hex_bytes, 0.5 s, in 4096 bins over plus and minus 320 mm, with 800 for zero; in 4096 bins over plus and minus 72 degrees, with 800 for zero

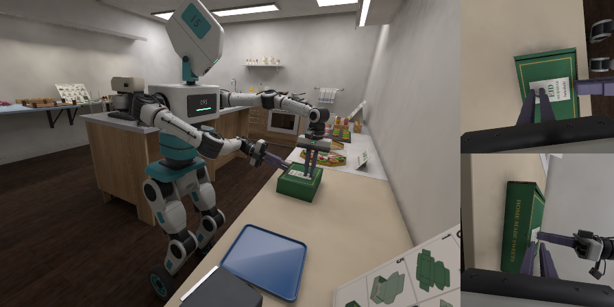R 272 376 882, 83 24 -50, 21 -97 -12, 12. L 362 388 838, 0 100 0, -86 0 51, 11. Base. Camera 1290, 1 34 94, 100 -4 0

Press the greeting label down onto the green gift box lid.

5E485E7DA800800800E737FC8517B3800800800E8A800800800
